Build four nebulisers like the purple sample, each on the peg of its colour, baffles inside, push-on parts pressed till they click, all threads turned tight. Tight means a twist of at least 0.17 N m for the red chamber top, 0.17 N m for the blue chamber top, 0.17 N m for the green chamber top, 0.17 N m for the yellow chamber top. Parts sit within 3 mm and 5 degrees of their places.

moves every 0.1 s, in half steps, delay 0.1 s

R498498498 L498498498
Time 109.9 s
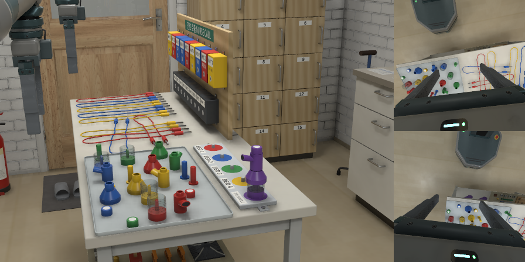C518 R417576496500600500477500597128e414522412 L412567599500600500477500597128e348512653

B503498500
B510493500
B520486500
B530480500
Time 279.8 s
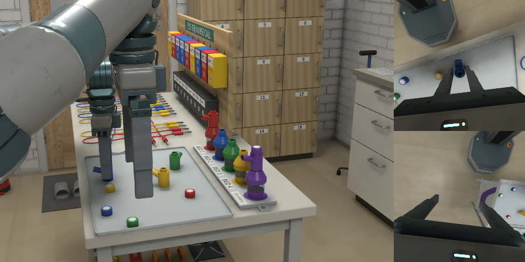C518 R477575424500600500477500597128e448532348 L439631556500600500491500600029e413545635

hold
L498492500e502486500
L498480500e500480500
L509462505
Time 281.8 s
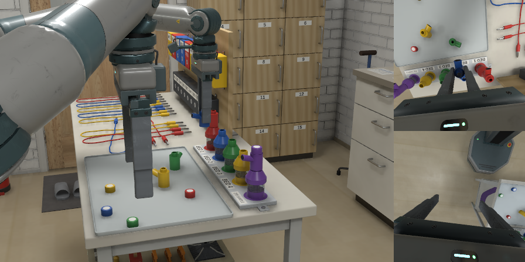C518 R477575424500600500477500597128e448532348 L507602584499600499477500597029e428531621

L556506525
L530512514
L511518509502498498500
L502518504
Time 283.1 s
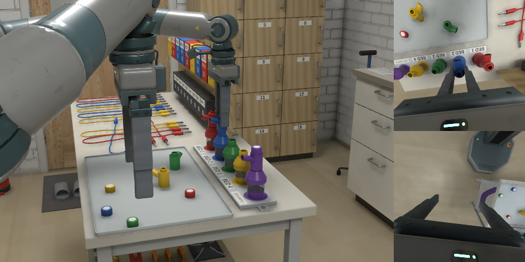C518 R477575424500600500477500597128e448532348 L517608589500600500475500597029e435535614

L496530500
L496536500
L498540500
L498540500
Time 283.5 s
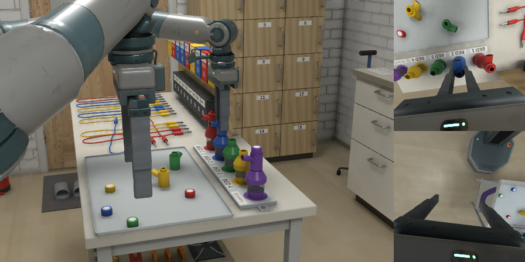C518 R477575424500600500477500597128e448532348 L517611589501600501475500597029e435537614

hold
hold
L498512500
L498498500
L498494500
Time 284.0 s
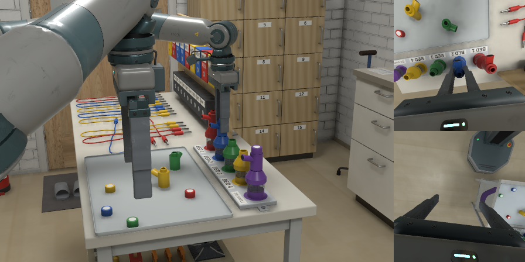C518 R477575424500600500477500597128e448532348 L517611589500600501475500597029e436538613

L498494500500500500510
hold
L496496499
hold
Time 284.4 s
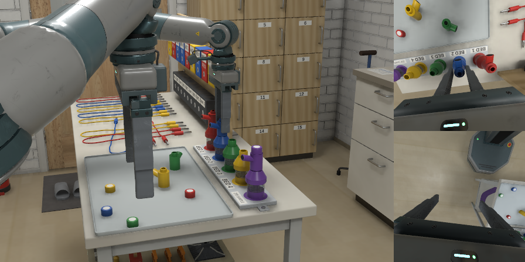C518 R478575424500600500477500597128e448532348 L517611589500600500475500597039e436537614

L496496500
L498484502
L498468500
L496444500498498500500
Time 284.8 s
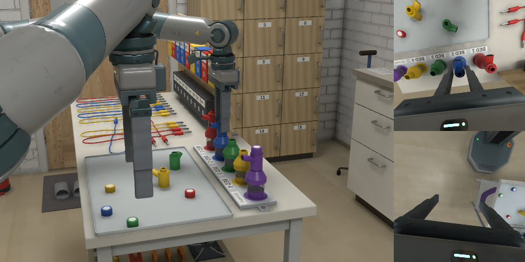C518 R477575424500600500477500597128e448532348 L517610589500600500475500597039e435537614

L492430497500494500505e497464494
L475434491500480500500e487460506
L453452482500464500500
L424478471500440500500
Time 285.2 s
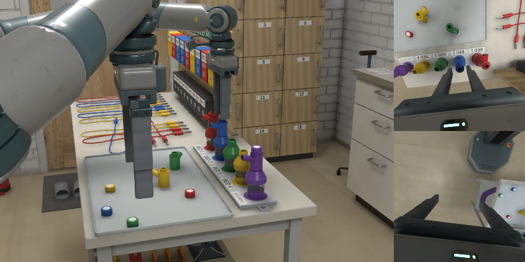C518 R477575424500600500477500597128e448532348 L515598588500600500468500595044e433529615

L405498461498420500500
L394524457498412500500
L396550456498412500500
L402572460498418502500e466518534
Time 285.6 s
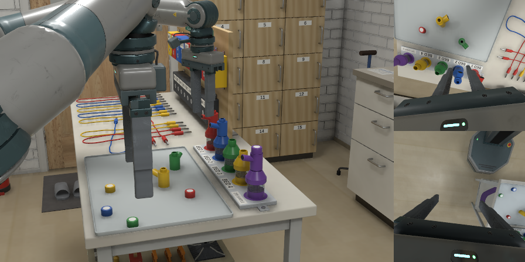C518 R477575424500600500477500597128e448532348 L499599581501600501428500570044e423528625

L413584464498426502500e477524525
L434574472498444502500
L455556481498464500500
L477536491498482500500
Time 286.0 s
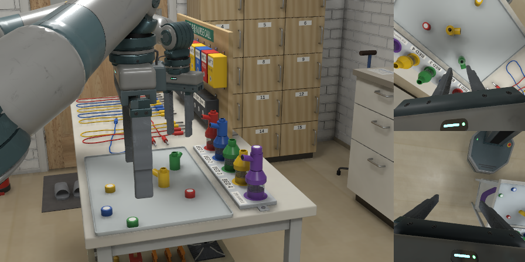C518 R477575424500600500477500597128e448532348 L486611575500600501407500537044e420531628

L490526497
hold
L498506500
L498500500
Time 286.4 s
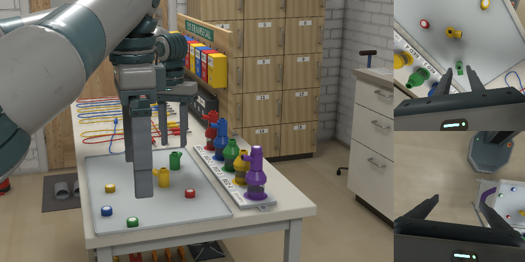C518 R477575424500600500477500597128e448532348 L483617574500600500404500529044e419533629

hold
hold
L498510500
L498524500
L498546500
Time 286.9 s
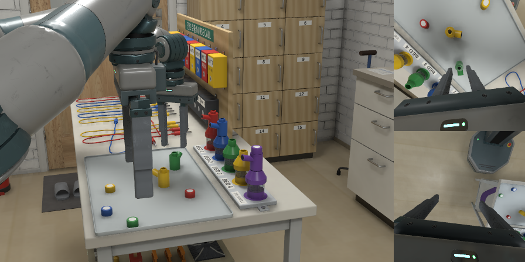C518 R477575424500600500477500597128e448532348 L483618574500600500404500529044e420535629

L500562500
L498560500
L498546500
L496524500
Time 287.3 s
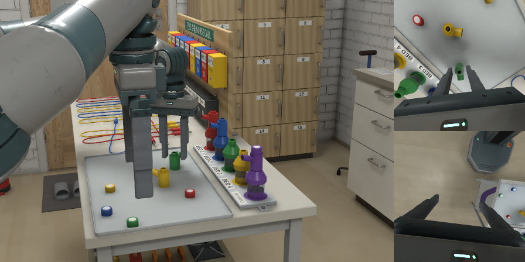C518 R477575424500600500477500597128e448532348 L483627574500600500404500529044e421539629

L496508500500500500460
L498500500500500500460
L498498500500500500461
hold
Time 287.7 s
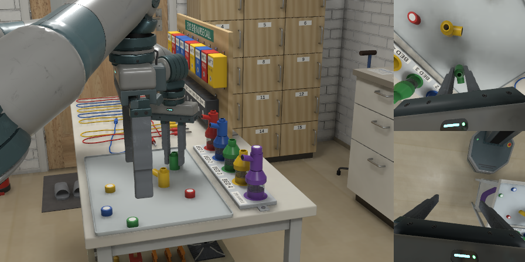C518 R477575424500600500477500597128e448532348 L483631574500600500404500529029e421541629

L498496500
L500486500
L502470500500496500500e503482496
L510448499500480500500e507468491
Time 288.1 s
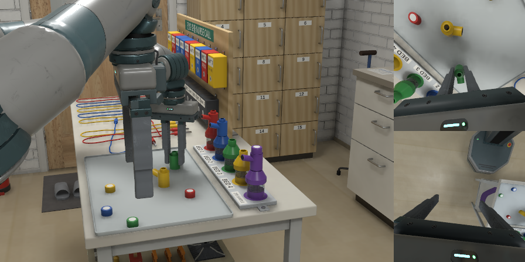C518 R477575424500600500477500597128e448532348 L483629574500600500404500529029e421541629

L524432497500460500500
L543426493500430500500
L561430488500404500500
L573432487500384500500
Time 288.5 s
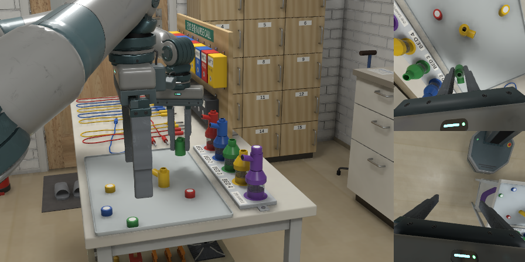C518 R477575424500600500477500597128e448532348 L489618573500600500400500500029e423535627

L579432486502376500500e547462444
L581430486502372500500e549460438
L581434486502370498500e550462433
L581452486502370498500e550476431
